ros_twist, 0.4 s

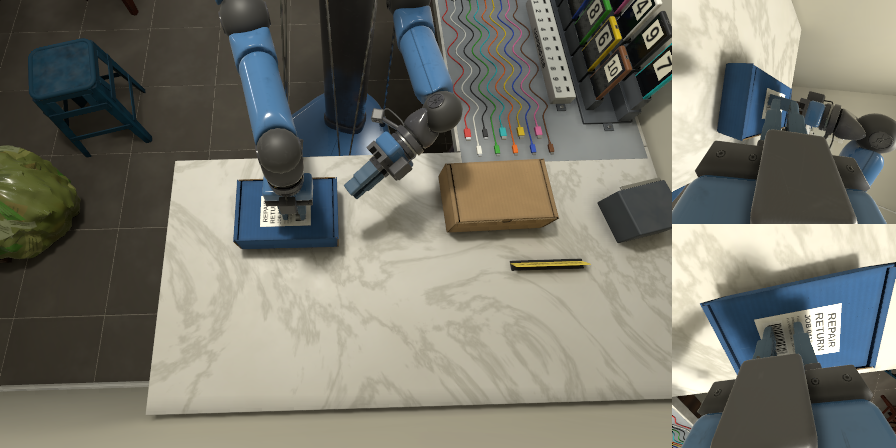R 537 94 86, 13 5 -99, 35 -94 0, 28. L 473 212 166, 75 -52 -40, 17 -44 88, 12. Base. Camera 765 280 857, -29 -11 -95, -33 94 -1

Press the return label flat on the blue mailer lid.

right_twist: {linear: {x: -0.063, y: -0.051, z: 0.115}, angular: {x: 0.01, y: -0.04, z: 0.00}}
right_gripper: {position: 0.028}
left_twist: {linear: {x: 0.001, y: 0.001, z: 0.001}, angular: {x: 0.00, y: 0.00, z: 0.00}}
left_gripper: {position: 0.052}
cmd_vel: {linear: {x: 0.000, y: 0.000}, angular: {z: 0.000}}
